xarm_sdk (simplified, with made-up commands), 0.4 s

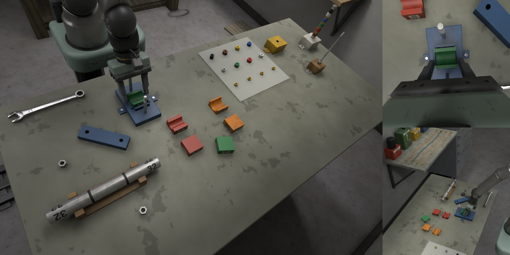R 410 18 42, 29 0 -96, 0 -100 0, 61. Camera 861 -184 631, -37 41 -83, 54 82 17
arm.set_servo_cartesian([410.2, 17.6, 41.7, -179.7, -16.7, -0.1])
arm.set_gripper_position(475)

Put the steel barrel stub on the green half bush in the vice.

arm.set_servo_cartesian([410.2, 17.7, 79.5, -179.7, -16.7, -0.1])
